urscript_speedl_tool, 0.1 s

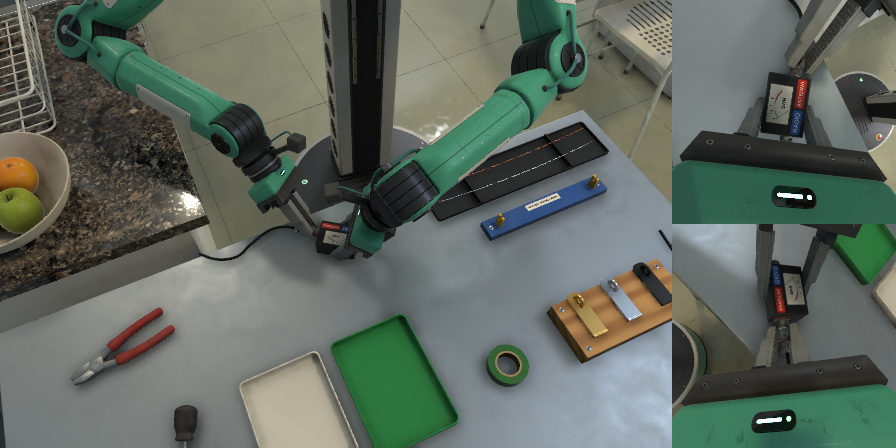R -89 832 517, 52 71 -48, -21 -43 -88, 17. L -25 840 489, -49 87 12, 24 0 97, 49. Camera 1740, -4 85 53, 100 4 0

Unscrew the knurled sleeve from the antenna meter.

speedl(in_tool([-0.001, 0.002, 0.002, -0.11, 0.02, -0.07]), a=5) # right
rq_move(181) # right
speedl(in_tool([0.000, 0.000, 0.000, 0.00, 0.00, 0.00]), a=5) # left
rq_move(163) # left
